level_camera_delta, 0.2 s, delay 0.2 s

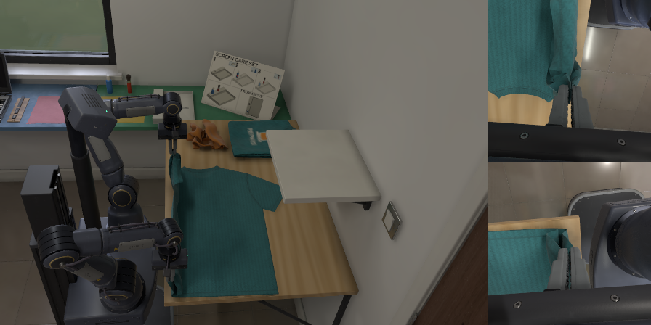R -134 1262 880, -1 100 0, -99 -1 -13, 3. L -186 1152 1406, 0 100 -1, -99 0 -15, 4. Base. Camera 2172, 6 64 76, 100 -9 0

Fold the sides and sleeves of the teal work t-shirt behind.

R496506499500500500502 L491519508501486500496 B500500500
